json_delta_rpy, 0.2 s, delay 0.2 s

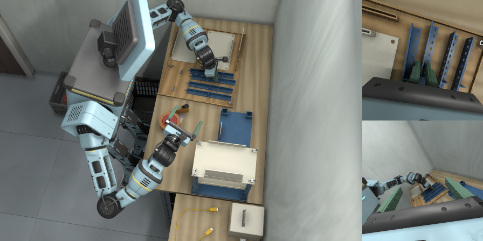R 403 -106 346, 24 97 -7, 92 -25 -31, 110. L 457 325 24, 33 2 -94, 5 -100 0, 13. Base. Camera 587 -849 1778, -13 44 -89, 97 24 -2

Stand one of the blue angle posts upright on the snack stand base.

{"left": {"grip": 0.00}}
